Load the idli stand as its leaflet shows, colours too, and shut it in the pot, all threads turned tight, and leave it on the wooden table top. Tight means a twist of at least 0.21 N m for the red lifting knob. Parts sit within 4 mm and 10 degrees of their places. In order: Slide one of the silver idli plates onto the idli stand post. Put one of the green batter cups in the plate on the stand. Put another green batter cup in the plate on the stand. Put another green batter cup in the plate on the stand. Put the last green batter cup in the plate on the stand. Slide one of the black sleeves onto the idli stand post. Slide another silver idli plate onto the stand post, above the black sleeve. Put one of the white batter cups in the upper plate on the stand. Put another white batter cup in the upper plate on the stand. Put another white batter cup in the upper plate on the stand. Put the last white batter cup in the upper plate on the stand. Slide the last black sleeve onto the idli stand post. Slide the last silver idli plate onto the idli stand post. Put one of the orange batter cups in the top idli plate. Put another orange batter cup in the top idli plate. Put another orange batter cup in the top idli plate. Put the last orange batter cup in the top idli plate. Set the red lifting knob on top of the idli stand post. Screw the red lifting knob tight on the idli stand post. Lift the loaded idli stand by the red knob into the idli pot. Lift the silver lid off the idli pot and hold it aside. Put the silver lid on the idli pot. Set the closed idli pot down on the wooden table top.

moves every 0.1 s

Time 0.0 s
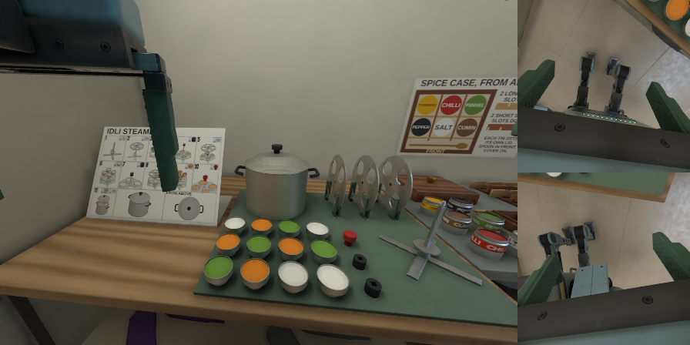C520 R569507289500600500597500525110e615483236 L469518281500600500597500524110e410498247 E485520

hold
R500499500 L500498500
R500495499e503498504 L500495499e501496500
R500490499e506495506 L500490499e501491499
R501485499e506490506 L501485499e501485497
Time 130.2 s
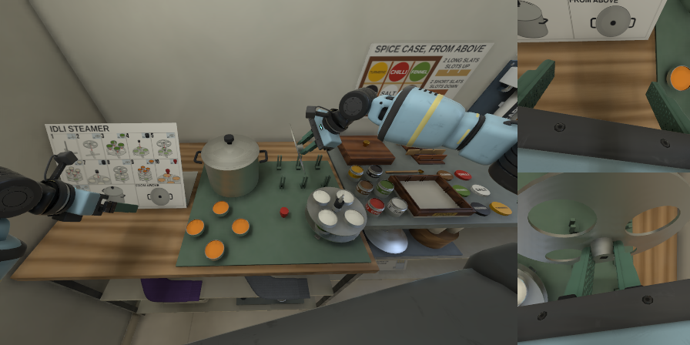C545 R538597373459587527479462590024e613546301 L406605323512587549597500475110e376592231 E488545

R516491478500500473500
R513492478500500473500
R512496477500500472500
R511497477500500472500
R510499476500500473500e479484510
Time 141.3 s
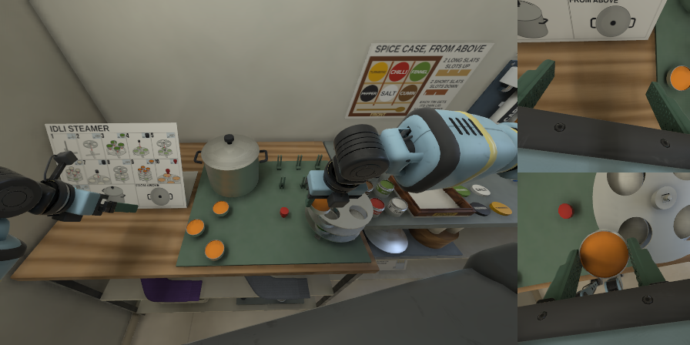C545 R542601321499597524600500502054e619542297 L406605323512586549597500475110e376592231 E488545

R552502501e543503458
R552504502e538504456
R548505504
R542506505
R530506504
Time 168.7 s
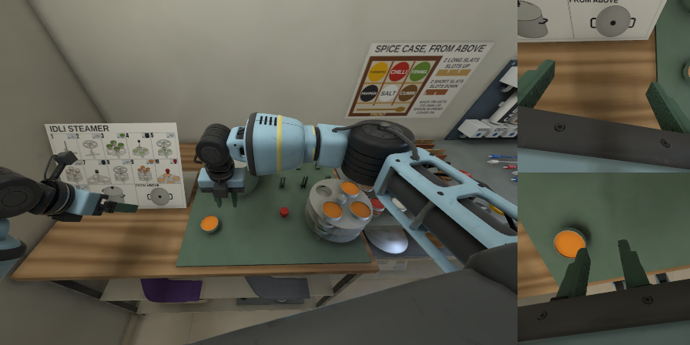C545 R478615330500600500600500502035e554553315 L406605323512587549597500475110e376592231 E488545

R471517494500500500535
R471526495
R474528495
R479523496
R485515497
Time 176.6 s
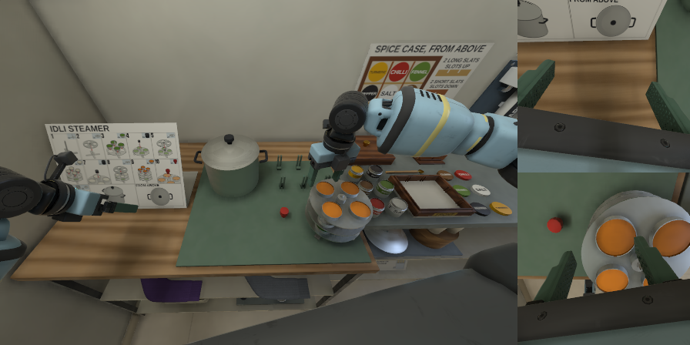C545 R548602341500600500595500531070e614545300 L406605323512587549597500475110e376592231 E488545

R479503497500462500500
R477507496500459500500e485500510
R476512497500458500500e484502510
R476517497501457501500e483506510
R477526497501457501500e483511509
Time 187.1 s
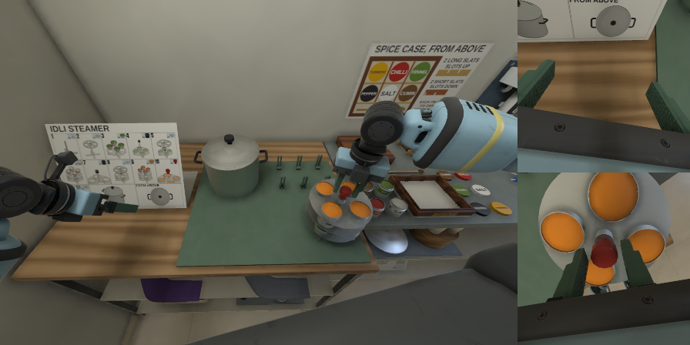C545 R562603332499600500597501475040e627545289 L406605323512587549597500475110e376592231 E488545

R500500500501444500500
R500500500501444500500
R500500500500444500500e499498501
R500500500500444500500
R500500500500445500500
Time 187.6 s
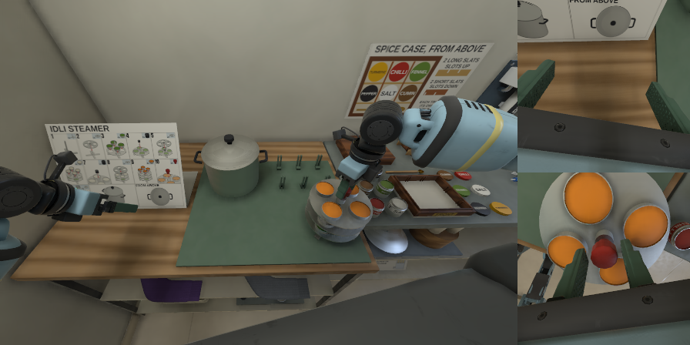C545 R562603332500600500570501571040e627545289 L406605323512586549597500475110e376592231 E488545

R501500500500444500500
R500500500501444500500e500498500
R500500500501444500500
R500500500501444500500
R500500500500444500500
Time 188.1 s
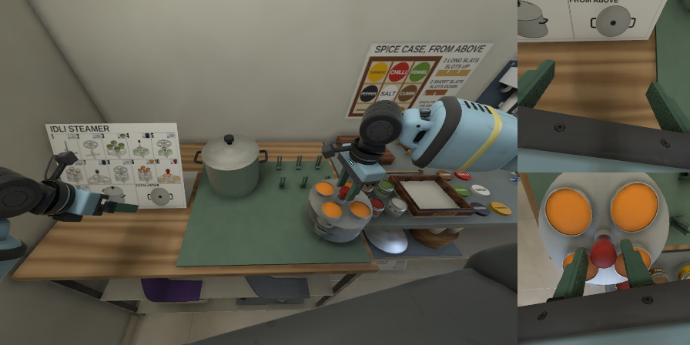C545 R562603332500600500474500596040e627545289 L406606323512587549597500475110e376592231 E488545

R500500500500444500500e499498501
R500500500500444500500
R500499500501444500500
R500500500501444500500
R500500500500444500500e500498500
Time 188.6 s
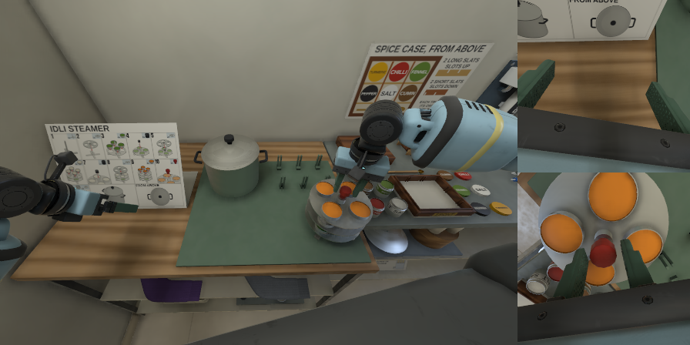C545 R562603332501600500403500525040e627545289 L406605323512587549597500475110e376592231 E488545

R500500500500444500500
R500500501500444501500
R500500500500444500500e502499499
R500500500501448500500
R500500500500468500500
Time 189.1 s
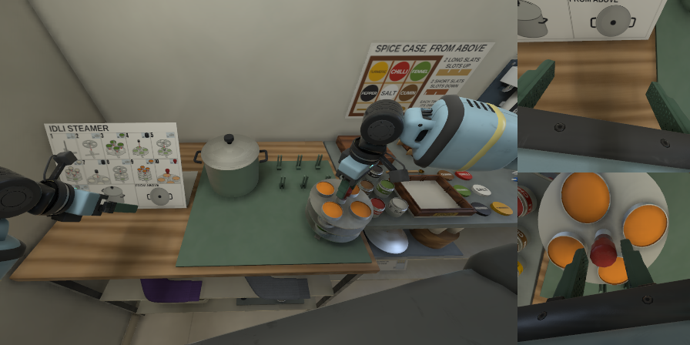C545 R562602331500600501428501431040e627544289 L406605323512587548597500475110e376591231 E488545

R500500500500488500500
R500500500
hold
R500500500500500500460
R500501499
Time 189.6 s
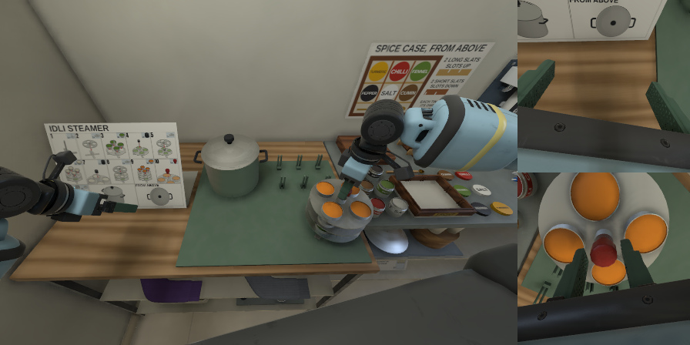C545 R562602332500600501436501423037e627544289 L406605323512587549597500475110e376591231 E488545

R501501499
R501501499
hold
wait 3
R501501499499524500500
R501501499499547500500
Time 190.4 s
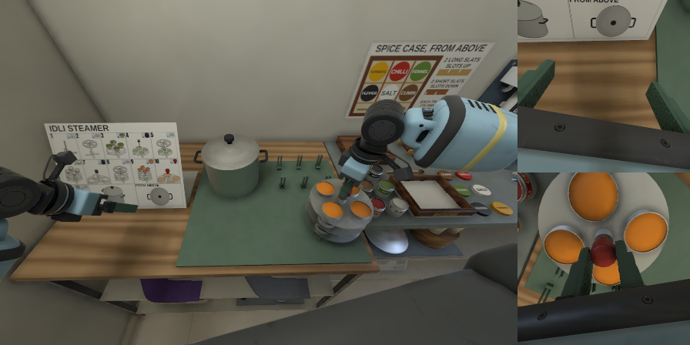C545 R562602331500600501433501426028e627544288 L406605323512587549597500475110e376591231 E488545

R501501499499556500500e501498499
R501501499499557500500
R501501499499557500500
R500501499499556500500
R500501499499557500500e500499500
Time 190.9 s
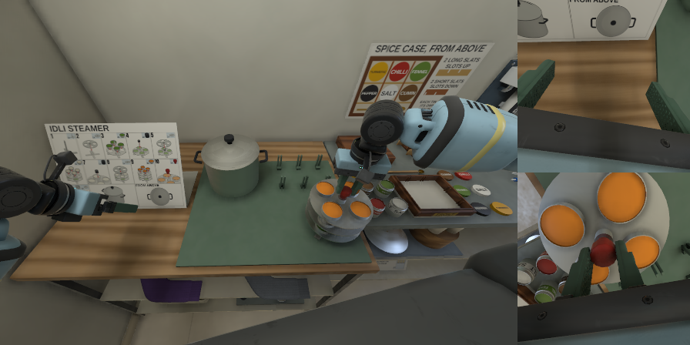C545 R563603332501600501402500518028e627545289 L406605323512587549597500475110e377592231 E488545

R500501499499557500500
R500501499499557501500
R500501499499556501500
R500501499499556500500e500498500
R500501499499556500500
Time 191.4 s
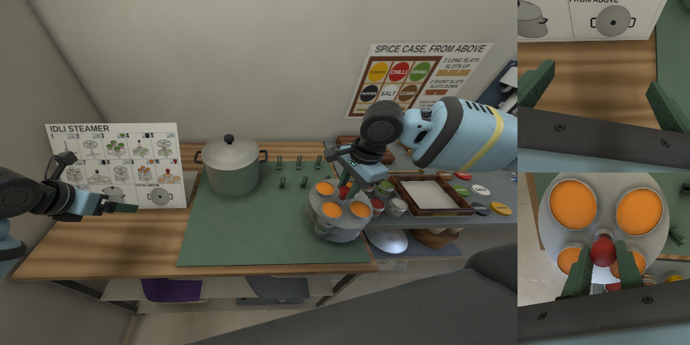C545 R563603332501600500477500597028e627545289 L406605323512587549597500475110e376592231 E488545

R499501499499556500500
R499501499499556500500
R499502500499556501500e500499500
R499502500499557501500
R500502500499557501500
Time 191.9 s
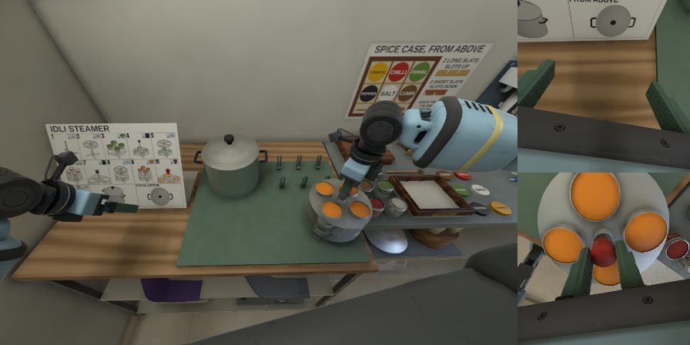C545 R563603332501600500573499568028e627545289 L406606324512587549597500475110e377592232 E488545

R500502500499555501500
R500502500499555501500e500499500
R500502500499556501500
R500502500499556501500
R500502500500556501500
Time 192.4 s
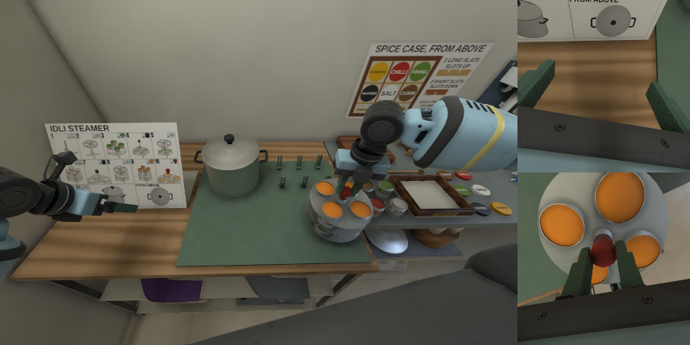C545 R563603331501600500596500471028e627545289 L406605323512586549597500475110e377592231 E488545

R500502500500556501500e502499498
R501502500500556501500
R501502500500556501500
R501502500500556501500
R501502500500556501500e502499498
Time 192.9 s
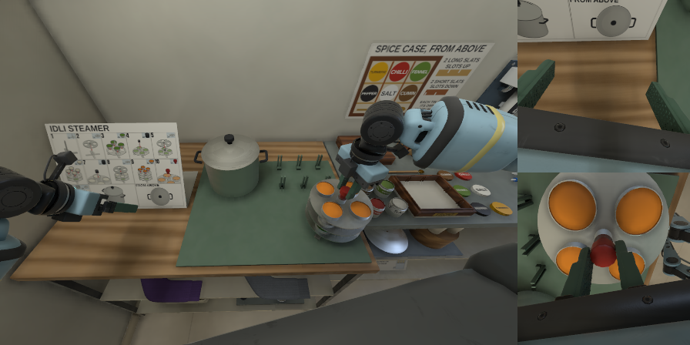C545 R562603331500600500523500403028e627545289 L406605323512587549597500475110e377592231 E488545

R501502500500552500500
R501502500500533500500
hold
R501502499500502500500
hold
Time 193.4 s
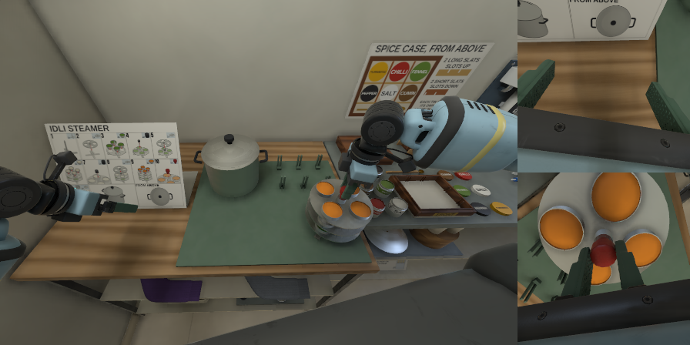C545 R562603332500600501473500404028e627544288 L406605323512587549597500475110e377591231 E488545

hold
R501502499500499500512
hold
hold
R500499501500500500500
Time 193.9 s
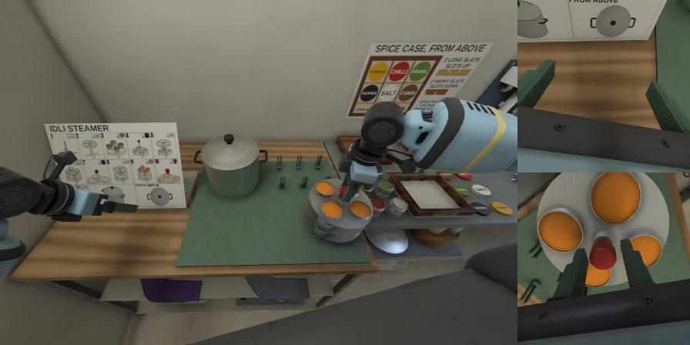C545 R563603331500600500473500404040e627545288 L406605323512587549597500475110e376591231 E488545

R500499501500496500500
R500500500500477500500
R500500500500456500500
R500500500500446500500e500498500
R500500500501444500500
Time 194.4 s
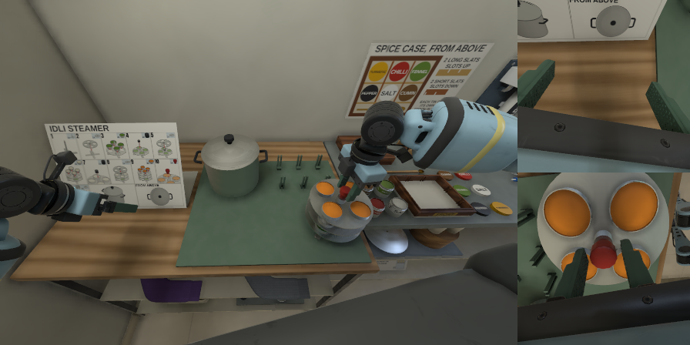C545 R563603331500600500527500404040e627545288 L406605323512587549597500475110e376591231 E488545

R500500500501444500500
R500501500500444500500
R500500500500444500500e499498501
R500500500500444500500
R500499500500443500500
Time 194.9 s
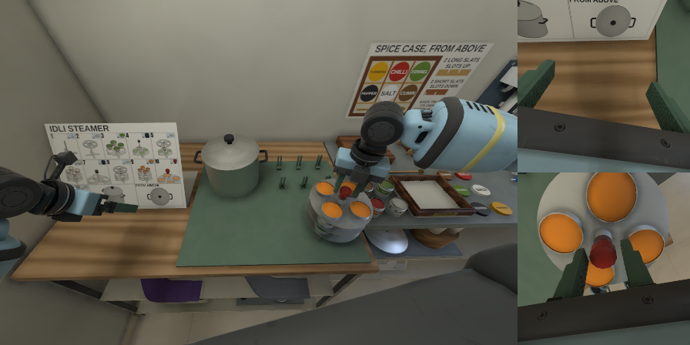C545 R563603331500600500593500464040e627545288 L406605323512587549597500475110e376592231 E488545

R500500500500444500500
R500500500500444500500e500498500
R500500500500444500500
R500499500501444500500
R500501500500444500500
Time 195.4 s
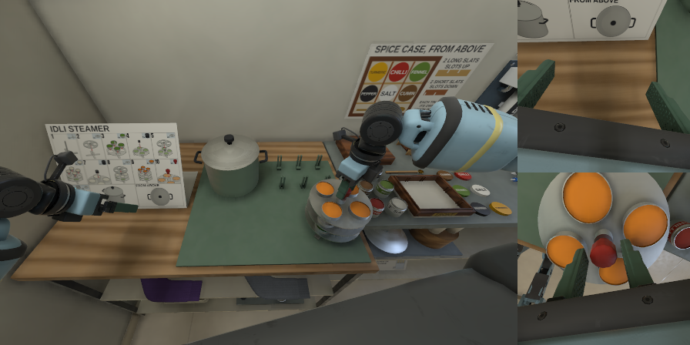C545 R563603332500600500571500571040e627545289 L406606323512587549597500475110e376592231 E488545

R500500500500443500500e499498501
R500500500500444500500
R500499500501445500500
R500500500500444500500
R500500500500443500500e500498500
